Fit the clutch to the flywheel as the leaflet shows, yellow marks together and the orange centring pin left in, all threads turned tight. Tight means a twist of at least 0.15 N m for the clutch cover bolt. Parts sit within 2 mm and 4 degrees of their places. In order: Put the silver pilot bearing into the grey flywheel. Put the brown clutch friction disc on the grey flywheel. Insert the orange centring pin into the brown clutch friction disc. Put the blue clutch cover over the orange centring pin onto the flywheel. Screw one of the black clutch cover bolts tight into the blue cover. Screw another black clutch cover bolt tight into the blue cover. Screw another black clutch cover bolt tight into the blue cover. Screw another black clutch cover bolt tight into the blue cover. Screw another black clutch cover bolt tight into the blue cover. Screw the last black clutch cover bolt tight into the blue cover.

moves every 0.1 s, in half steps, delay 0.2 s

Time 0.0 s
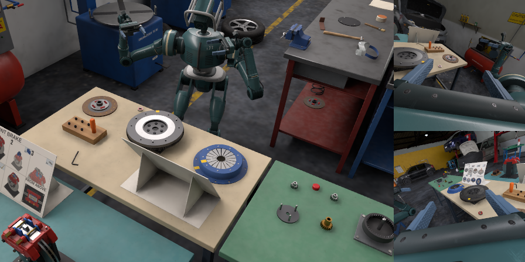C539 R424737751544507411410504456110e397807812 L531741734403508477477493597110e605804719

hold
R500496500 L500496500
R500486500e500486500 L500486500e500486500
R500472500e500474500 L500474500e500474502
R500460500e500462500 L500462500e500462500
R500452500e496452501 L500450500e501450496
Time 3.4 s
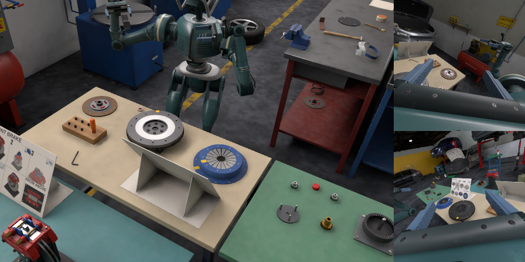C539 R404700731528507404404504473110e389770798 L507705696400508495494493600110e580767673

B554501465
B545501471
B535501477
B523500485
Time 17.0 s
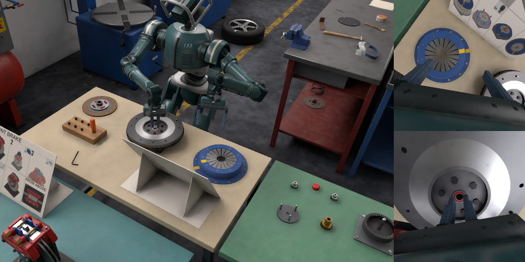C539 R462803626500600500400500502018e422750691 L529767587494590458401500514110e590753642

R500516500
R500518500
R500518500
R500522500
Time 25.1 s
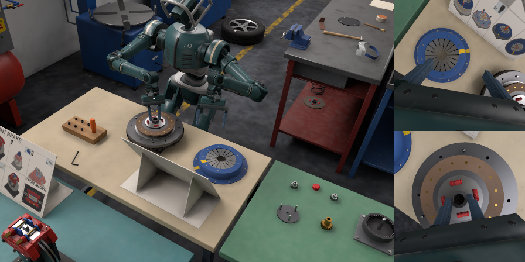C539 R462792626511592461404500473034e403750701 L529767587494590458401500514110e590753642

R500506502498502500500
R498518502498504500500
R498520502
R498512502
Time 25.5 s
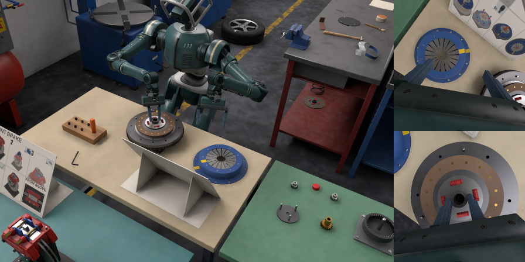C539 R462794626510591461403500474034e402751701 L529767587494590458401500514110e590753642

R500502500
hold
hold
R500494502
hold
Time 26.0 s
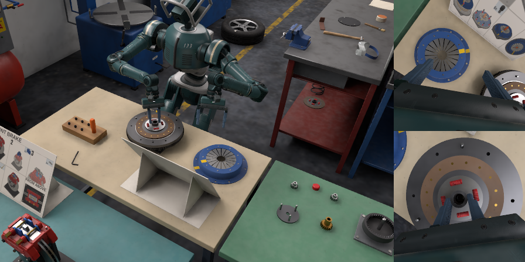C539 R462797626510591460403499475034e402753701 L529767587494590458401500514110e590753642

hold
hold
R500500500500500500512
hold
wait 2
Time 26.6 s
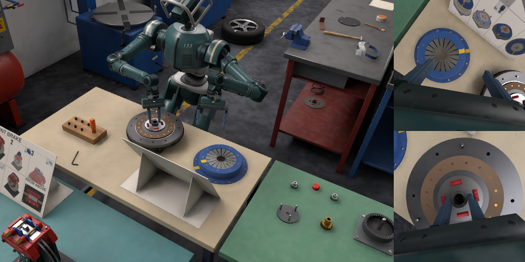C539 R462796626510591460403499475040e402752701 L529767587494590458401500514110e590753642

hold
hold
R494472499500502500500
R482446499500504500500
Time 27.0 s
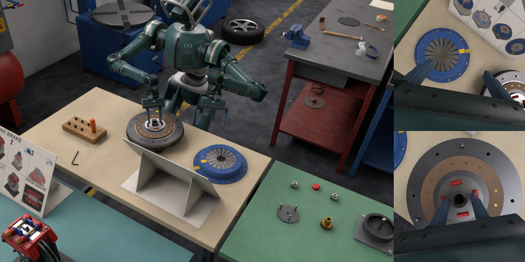C539 R462797626510591460403499475046e402753701 L529767587494590458401500514110e590753642

R452436496500512500500
R422452494502520500500
R400468493502526500500
R390480491500528500500
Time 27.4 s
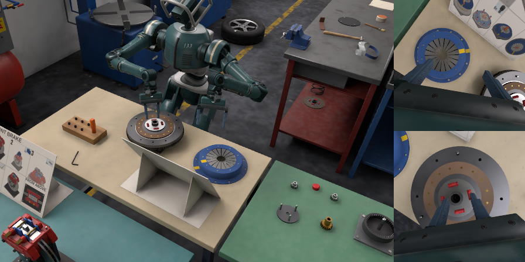C539 R457788626508591460402499479046e400748702 L529767587494590458401500514110e590753642

R390486491500526502500
R390486491500526502500
R392488491498528502500
R390488491496528501500
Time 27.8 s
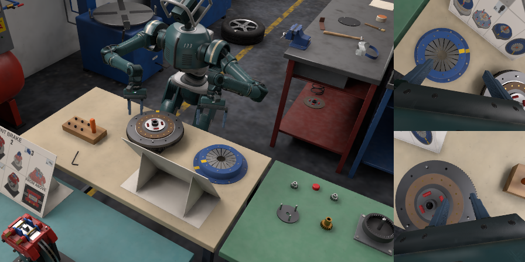C539 R435783624500591459400499498046e393745708 L529767587494590458401500514110e590753642

R390486491496528501500
R390486491496528501500
R390486491496526501500
R392492491496526499500
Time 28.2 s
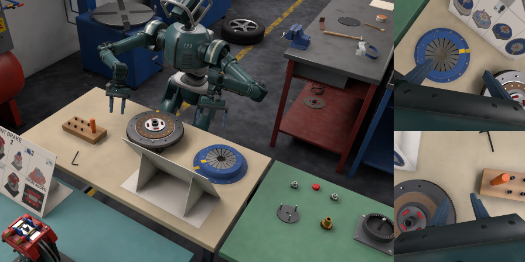C539 R412780622491591458402499518046e388744714 L529767587494590458401500514110e590753642

R402510493494524499500
R418530496496520501500
R450540497498512502500
R480538499
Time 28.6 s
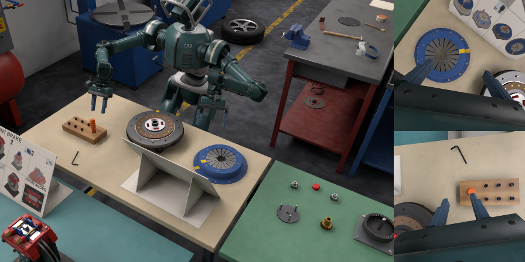C539 R389779620484589458407500536046e385743717 L529767587494590458401500514110e590753642

R498524500
R500510500
hold
hold
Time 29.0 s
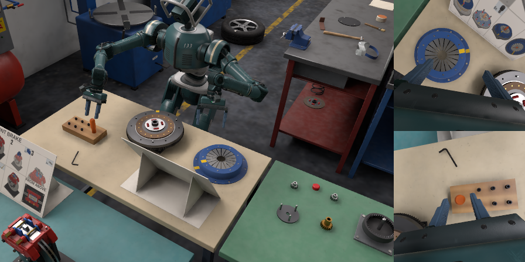C539 R383787620481589458409500541046e385746718 L529767587494590458401500514110e590753642

R501526496498500502500
R501550494
R501558496
R500540498
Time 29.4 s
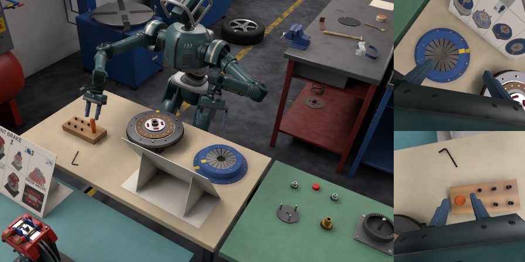C539 R383790619481588457409500541046e385747718 L529767587494590458401500514110e590753642

R500524500
hold
hold
hold
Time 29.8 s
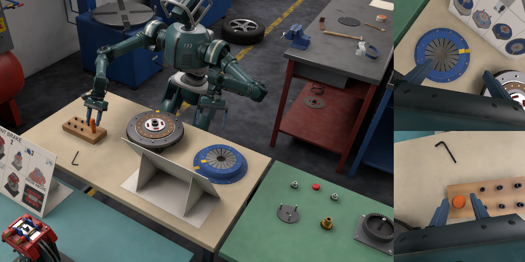C539 R383797619480588457409500541046e385751718 L529767587494590458401500514110e590753642

R500500500500500500460
R500500500500500500460
R500500500500500500460
R500500500500500500463
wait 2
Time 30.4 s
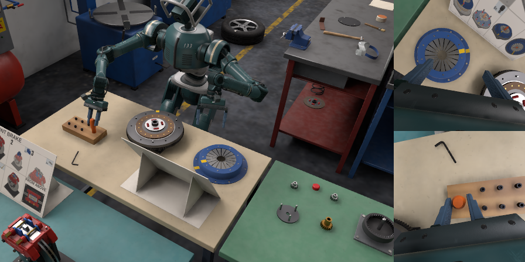C539 R383798619480588457409500541028e386751718 L529767587494590458401500514110e590753642

hold
hold
R500468500
R500432500
R502404500
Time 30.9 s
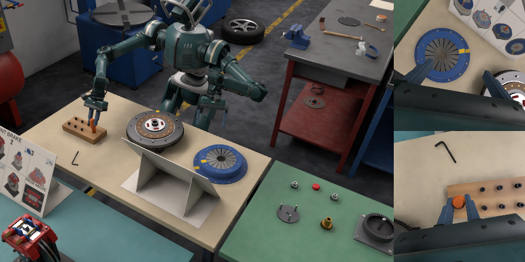C539 R383797619480588457409500541024e386751718 L529767587494590458401500514110e590753642

R506398501
R528400501500496500500
R554416503502490498500
R584446505502484498500
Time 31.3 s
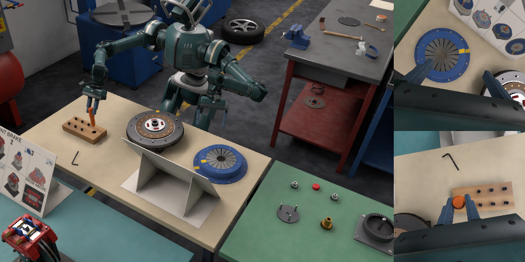C539 R384777619481588457409500541024e385744717 L529767587494590458401500514110e590753642

R601476505502480500500
R610494507502478500500
R610500509502478498500
R612500507500478498500
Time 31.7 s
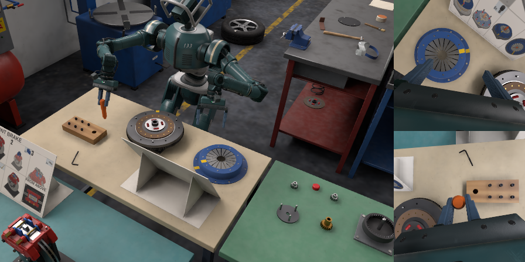C539 R402768620486589456404499529024e387738715 L529767587494590458401500514110e590753642

R612502507500480500500
R612500507500478500500
R612500507500478500500
R612498507500478498500
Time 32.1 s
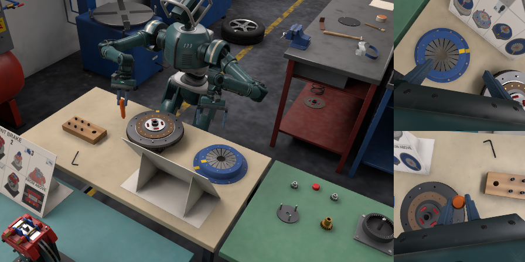C539 R425768622493589455401499514024e390738710 L529767587494590458401500514110e590753642

R612500507498478498500
R606500506498480500500
R598504507498482500500
R570512504498486500500
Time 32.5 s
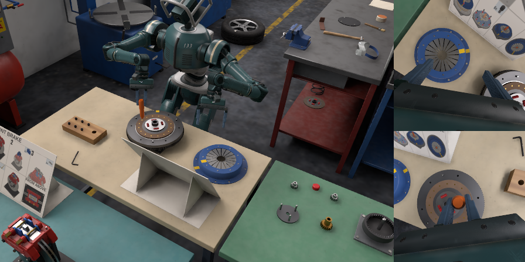C539 R449768624501589454400500498024e397738704 L529767587494590458401500514110e590753642

R544520504
R518516501500496500500
hold
hold
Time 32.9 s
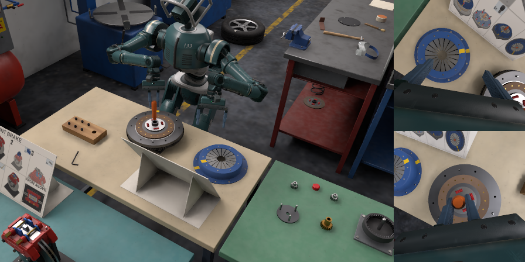C539 R462771625504588453400500490024e404739699 L529767587494590458401500514110e590753642

hold
R498516502
R495534503
R496542501
R498544500
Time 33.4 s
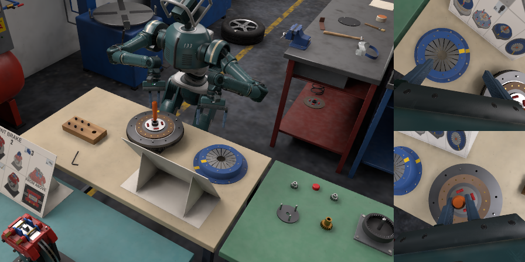C539 R462772625505588453401500489024e404740699 L529767587494590458401500514110e590753642

R502544500
R500544502
R500538502
R500532500
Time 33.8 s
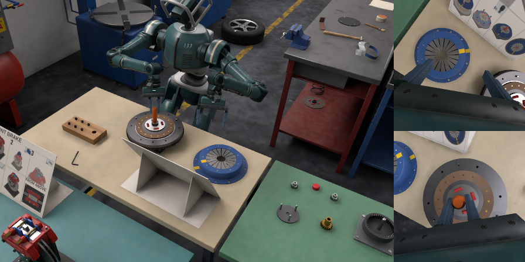C539 R462781625505588453401500490024e403745700 L529767587494590458401500514110e590753642

R500518500
hold
R498504502
hold
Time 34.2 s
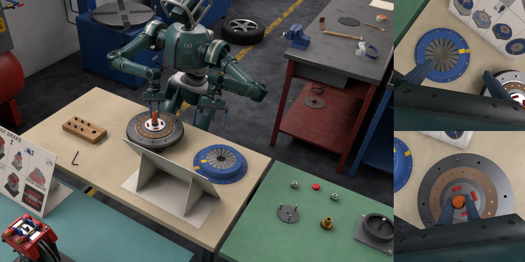C539 R462787625505588453401500489024e403749700 L529767587494590458401500514110e590753642

R498504502502500500522
hold
hold
hold
hold
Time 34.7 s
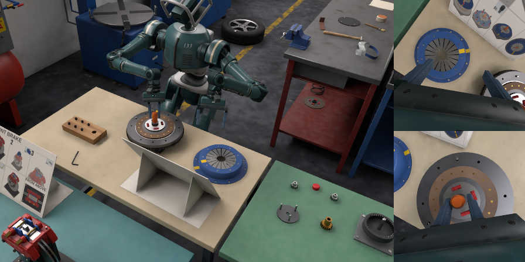C539 R462788625505588453401500489038e402749701 L529767587494590458401500514110e590754642

hold
R500468500500498500540 L490502512502506498500
R496438501502494502540 L477502526503510496500
R485430505505484507540 L465502539505516497500e491494492
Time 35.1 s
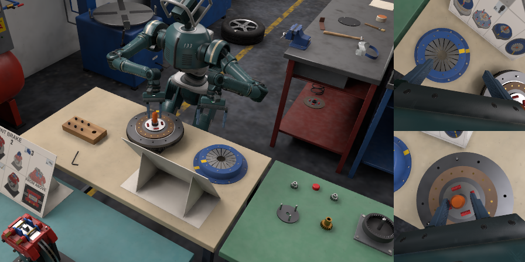C539 R462788625505588453401500489048e402749701 L529767587494590458401500514110e590753642

R474444508507474509540 L458504543505518495500e490488490
R468462507508468512539 L458504545505520495500e492484490
R468478509508466512500 L455504547505522495500e484486487
R470490511510466512500 L457504547505522497500e486488489
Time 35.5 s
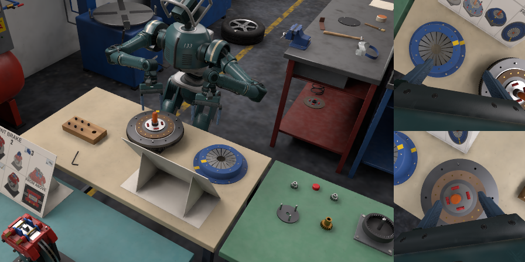C539 R458774626507590457403495476084e401741701 L521768596492592462403503526110e588752640

R468494509508464510500 L455504547507522497500e480490486
R468498509508464510500 L455504547507520497500e476486484
R468502509508466510500 L455506547505520497500e473488483
R468500509507466507500 L455504547505522497500e476490486
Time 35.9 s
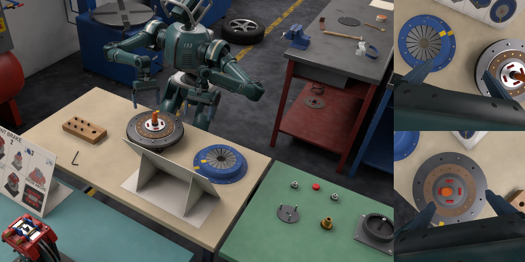C539 R451772628510593465413491451109e398738703 L512769606489594467409504541110e585750638

R470500509507464507500 L457504547505522497500e474486485
R468502511507464507500 L455504547505522497500e470482485
R468504509507464507500 L455504547505520497500e473484483
R468502509507464505500 L455502547504522499500e470490485
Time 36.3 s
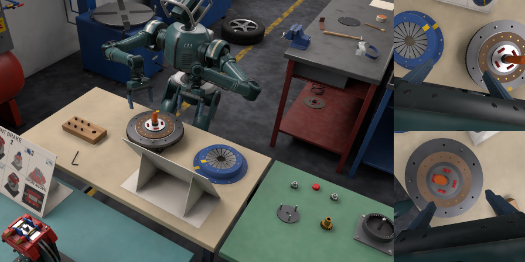C539 R445773630512596473430489430109e396738705 L503770616487595471416505554110e580747634

R470502511508464503500 L457504547504522499500e462498485
R470498509506464503500 L455504547504522499500e466486486
R468504509506464503500 L455506547504520499500e466486486
R468502509506464503500 L455504547504520499500e458490487
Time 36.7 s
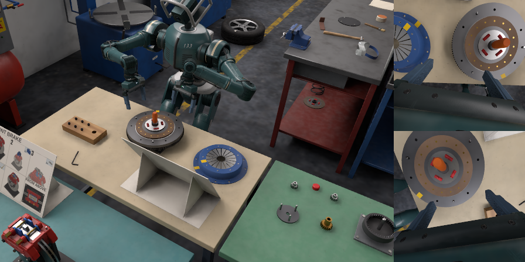C539 R438773632515597482451491413109e394738706 L493771626485596476426505567110e573745631

R468500511506464503500 L455504549504522499500
R468500511504464501500 L457504547504522501500
R470502509504464499500 L457504547504522501500
R470500509504464499500 L455502547504522501500
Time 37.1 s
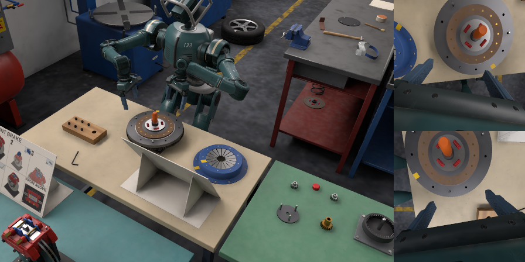C539 R431773634517598490476494403109e393737707 L484772636483597481438504578110e564743628

R468500509504464499500 L455504547504522501500
R468500509504462499500 L457504547502522500500
R468500509504464499500 L460504546502520500500
R470502509505464497500 L463502540502518500500
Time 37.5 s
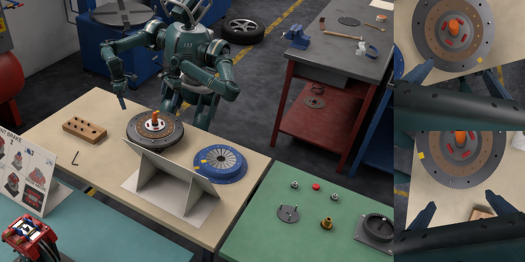C539 R425773636520598498502497400109e393737708 L475773646480597487451502587110e553744627

R470502509503466496500 L468502533504516503500
R476500508503472496500 L475502526502512502500
R483500507503478496500 L482502521502510500500
R491500503 L489500514
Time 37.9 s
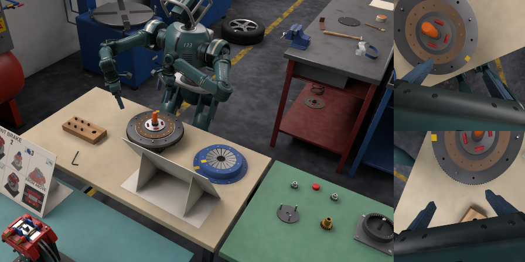C539 R418773638522597505527499404109e393737707 L468773654478597491462500593110e543744626

R496500499500496500500 L495500505
hold
R500500500
hold
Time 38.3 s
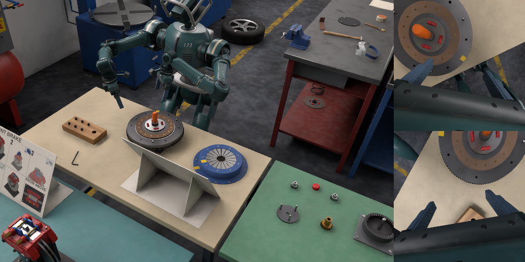C539 R416773638523597508535500406109e394736707 L466773656478597492465500594110e540744626

B502503505
B506508513
B511514523
B515519532
B518524540
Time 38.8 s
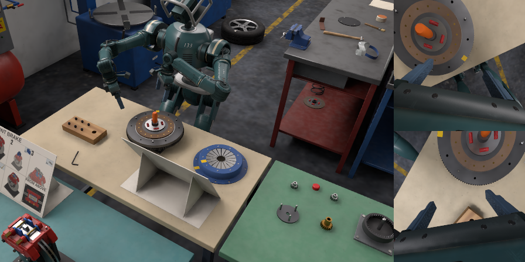C539 R418773636523597508536499407109e395736704 L467773655478597491464500593110e543744625

B521528546
B523532552
B525535557
B527538562
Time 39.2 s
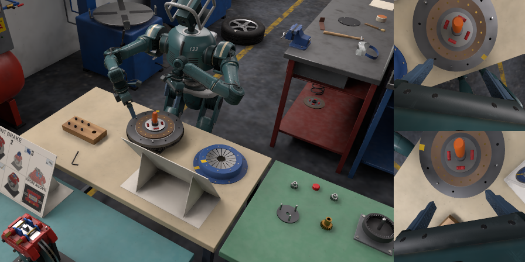C539 R436773616522597511546500411109e405737681 L482773640479597489454500589110e560744619

B528539564
B528540564
B527539562
B526537560
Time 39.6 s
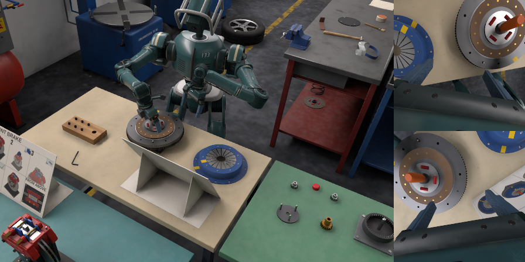C539 R468773588519597514561500421109e425736647 L509773620481597486439500579110e589744614

B524534557
B522530551
B520527544
B517522537
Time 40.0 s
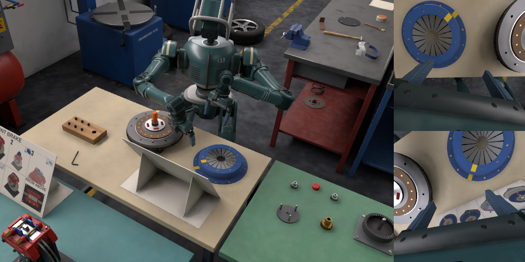C539 R504773567516597518574500433109e452736618 L539773606484597483426500567110e619744614

B513517528
B508511519
B504506509
hold
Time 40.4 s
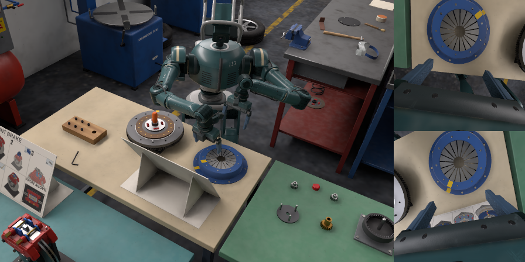C539 R529773557514597520581500441109e471736602 L559773600486597481419499558110e638744617

hold
hold
hold
hold
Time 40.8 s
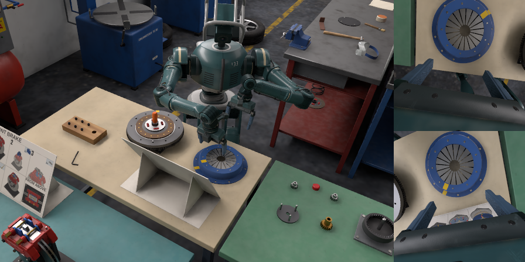C539 R532773556514597520582500443109e474736600 L562773599486597481418500557110e640744617

hold
R496530499 L498530498
R494562497 L497562495
R493588495500502500500 L495586493500502500500
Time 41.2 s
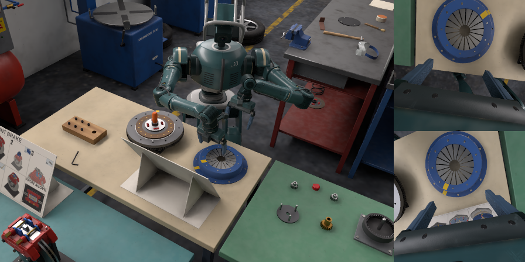C539 R532773556514597519582500443109e474736600 L562773599486597481418500557110e640744617

R493596495500502500500 L495594493
R490598496 L495598495498502500500
R490588496500502500500 L497590495
R492572497 L497572495
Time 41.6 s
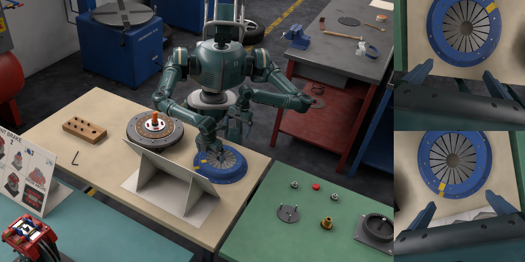C539 R531789556514597520581500442109e472745600 L561789598486597481418500558110e641753619

R496550497 L499548496
R500524498500500500500 L498524498500502500500
R500508500 L500510500
R500500500
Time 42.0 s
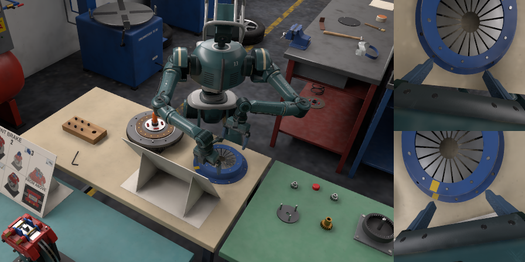C539 R529805555515597520581500441109e472752601 L560805597486597480419500558110e641761621

hold
R500504500 L500502502
R501526504 L501524506
R505548507 L500546510
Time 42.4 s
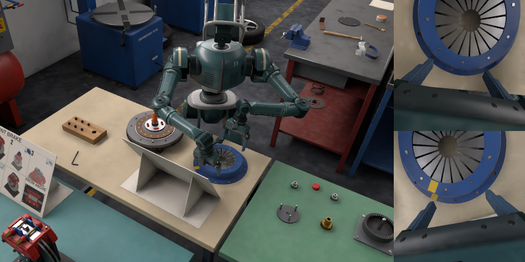C539 R529806555514597520581500441109e472752601 L560806597486597481419500559110e641761622

R503552507 L501550508
R502542502 L500542502
R500522500 L500524500
R500508500
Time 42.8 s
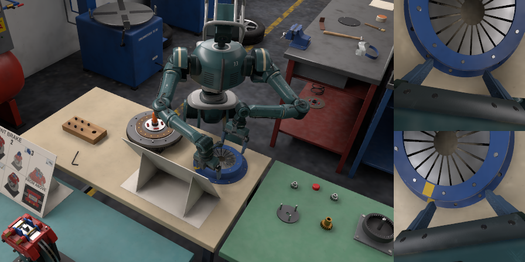C539 R530813556514597520581500441109e472756602 L560813599486597481419500559110e642765623

hold
hold
R503500505 L497500495
R510500514 L490500486
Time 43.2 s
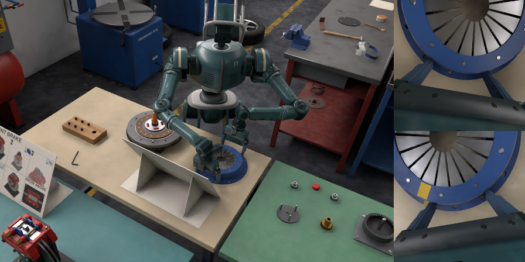C539 R530816556514597520581500441109e473757602 L560816599486597481419500559110e642766624

R515500521 L485500479
R516500523 L483498479498500502500
R520500526 L482498475
R521500528 L480498472
